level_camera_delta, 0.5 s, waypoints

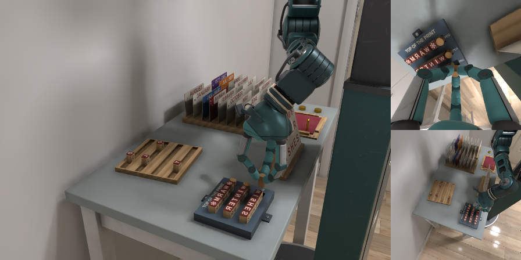R 139 404 630, -4 100 -7, 100 4 3, 9, tips 0 -13 151, 10 6 150, -12 7 151. Base. Camera 472, -1 43 90, 100 1 0

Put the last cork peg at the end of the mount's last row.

R501515500501500498491t500516491i484492490m521486484 B500500500
